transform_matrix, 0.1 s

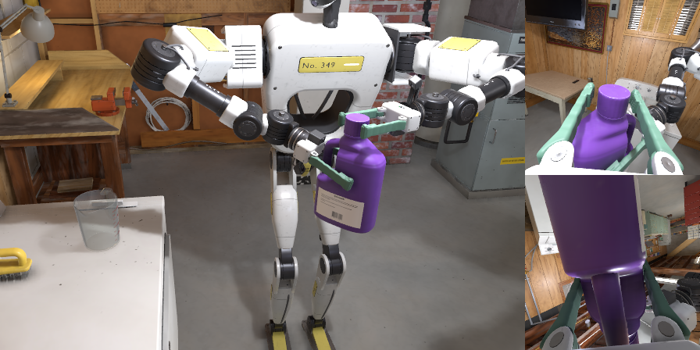R 587 -59 302, 68 68 -26, -71 71 1, 98. L 579 -76 431, 31 -95 1, -95 -31 0, 72. Camera 1567 -473 837, -87 16 -46, 17 99 2
right matrix: -0.191 -0.706 0.682 0.587 -0.179 0.708 0.683 -0.059 -0.965 0.008 -0.262 0.302; gripper: 0.098
left matrix: -0.004 -0.950 0.312 0.579 0.005 -0.312 -0.950 -0.076 1.000 -0.003 0.006 0.431; gripper: 0.072

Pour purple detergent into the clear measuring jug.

right matrix: -0.194 -0.707 0.681 0.585 -0.183 0.708 0.682 -0.060 -0.964 0.008 -0.267 0.305; gripper: 0.088
left matrix: -0.003 -0.996 0.090 0.577 0.006 -0.090 -0.996 -0.075 1.000 -0.002 0.006 0.431
